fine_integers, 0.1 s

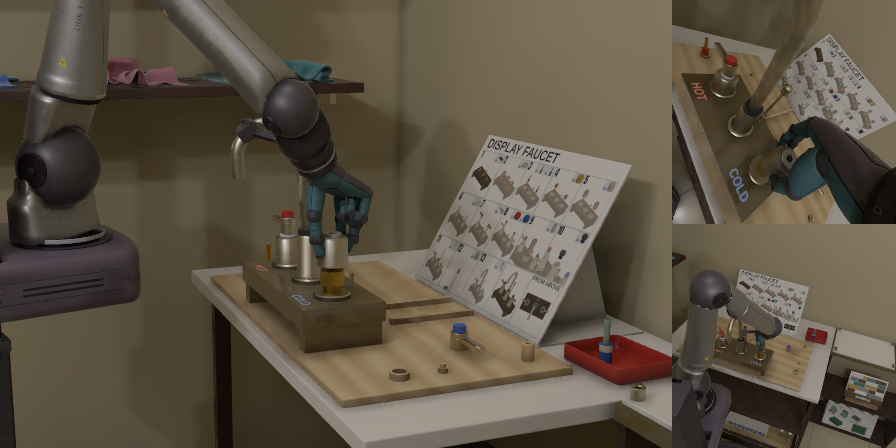R 402 -175 154, 0 0 -100, 94 34 0, 38, tips 15 18 124, 24 71 125, 7 72 125, -10 43 56, -22 42 51. Base. Camera -380 -1370 479, 54 82 -20, 84 -55 0
40171,-17483,15436,17998,25730,-47,3819,1515,1797,12440,2417,7076,12539,662,7157,12525,-1050,4314,5560,-2192,4179,5092,0,0,0

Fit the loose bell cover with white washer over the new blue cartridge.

40252,-17496,14790,17995,25733,-43,2360,1687,3684,12046,2272,6142,12334,628,6194,12229,-1075,4351,5536,-2146,4174,5089,12,-6,-5
